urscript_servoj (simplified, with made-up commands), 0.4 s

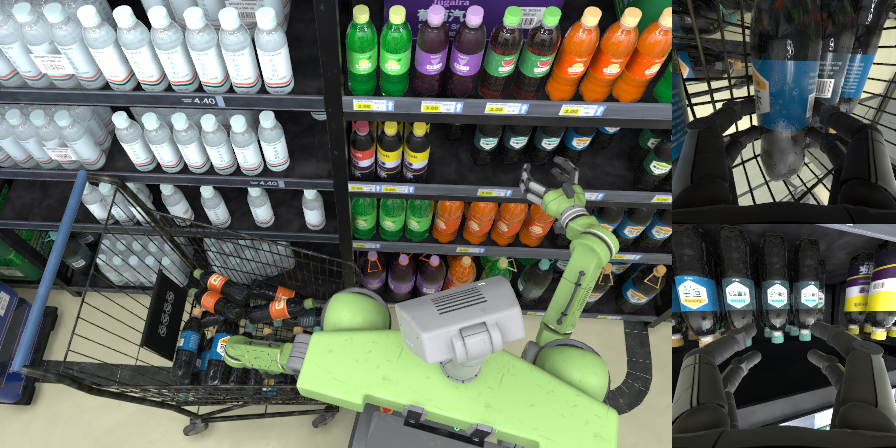R joints 8 -23 85 80 63 -88 -86, 605 -119 1229, 85 47 -25, -48 88 0, 60, tips 19 -38 146, 18 38 146, -18 37 146, -18 -37 146. L joints 88 12 11 33 41 -107 46, 120 441 558, 11 -52 -85, 19 -83 53, 56, tips 18 36 146, 18 -36 146, -18 -36 146, -18 36 146. Torso joints 688. Base. Camera -251 86 2432, 43 17 -88, 27 -96 -5
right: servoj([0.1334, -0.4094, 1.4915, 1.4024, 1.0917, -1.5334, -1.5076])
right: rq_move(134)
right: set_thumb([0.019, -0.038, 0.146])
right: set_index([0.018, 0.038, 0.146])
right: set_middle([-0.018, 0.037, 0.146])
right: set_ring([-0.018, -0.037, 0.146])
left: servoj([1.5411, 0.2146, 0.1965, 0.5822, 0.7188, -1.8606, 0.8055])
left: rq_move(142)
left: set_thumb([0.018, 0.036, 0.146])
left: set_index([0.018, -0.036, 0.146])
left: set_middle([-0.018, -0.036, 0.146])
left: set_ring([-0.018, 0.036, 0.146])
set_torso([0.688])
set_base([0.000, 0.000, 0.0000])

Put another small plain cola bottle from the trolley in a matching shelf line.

right: servoj([0.1336, -0.4167, 1.4836, 1.4093, 1.0903, -1.5253, -1.5162])
right: rq_move(135)
right: set_middle([-0.018, 0.036, 0.146])
right: set_ring([-0.018, -0.038, 0.146])
left: servoj([1.5557, 0.0436, 0.4181, 0.7880, 0.9295, -2.2443, 1.0358])
left: rq_move(171)
left: set_thumb([0.018, 0.000, 0.133])
left: set_index([0.018, 0.015, 0.123])
left: set_middle([-0.018, 0.013, 0.123])
left: set_ring([-0.018, -0.014, 0.124])
set_torso([0.692])
set_base([0.000, 0.000, -0.0002])
